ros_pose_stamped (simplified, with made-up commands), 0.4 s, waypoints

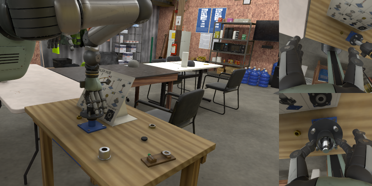R 448 -76 103, -1 -1 -100, -31 -95 1, 42, tips 0 -30 144, 23 78 144, 0 29 146, -23 87 141. L 521 206 356, 0 0 -100, 0 -100 0, 126, tips 0 76 145, 23 -74 147, 0 -74 147, -23 -74 147. Base. Camera -287 -749 459, 84 48 -27, 51 -86 6
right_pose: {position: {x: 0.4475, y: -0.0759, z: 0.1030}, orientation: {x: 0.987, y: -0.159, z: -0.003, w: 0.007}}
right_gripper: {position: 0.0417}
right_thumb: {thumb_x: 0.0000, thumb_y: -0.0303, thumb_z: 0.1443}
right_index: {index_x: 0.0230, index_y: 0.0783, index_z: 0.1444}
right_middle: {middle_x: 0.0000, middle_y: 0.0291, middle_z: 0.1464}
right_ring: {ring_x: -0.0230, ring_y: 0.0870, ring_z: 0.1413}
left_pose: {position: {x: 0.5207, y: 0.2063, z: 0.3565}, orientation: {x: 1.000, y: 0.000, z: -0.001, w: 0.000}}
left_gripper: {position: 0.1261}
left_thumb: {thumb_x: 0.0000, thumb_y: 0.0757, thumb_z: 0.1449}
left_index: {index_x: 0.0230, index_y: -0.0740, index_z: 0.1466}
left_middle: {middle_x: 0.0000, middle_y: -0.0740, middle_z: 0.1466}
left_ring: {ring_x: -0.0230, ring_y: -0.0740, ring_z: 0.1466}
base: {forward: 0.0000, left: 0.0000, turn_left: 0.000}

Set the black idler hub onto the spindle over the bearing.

right_pose: {position: {x: 0.4467, y: -0.0760, z: 0.0922}, orientation: {x: 0.987, y: -0.160, z: -0.003, w: 0.005}}
right_gripper: {position: 0.0273}
right_thumb: {thumb_x: 0.0000, thumb_y: 0.0012, thumb_z: 0.1317}
right_index: {index_x: 0.0230, index_y: 0.0784, index_z: 0.1444}
right_middle: {middle_x: 0.0000, middle_y: -0.0172, middle_z: 0.1222}
right_ring: {ring_x: -0.0230, ring_y: 0.0871, ring_z: 0.1412}
left_pose: {position: {x: 0.5209, y: 0.2068, z: 0.3561}, orientation: {x: 1.000, y: 0.000, z: -0.001, w: 0.000}}
base: {forward: 0.0001, left: 0.0001, turn_left: 0.000}
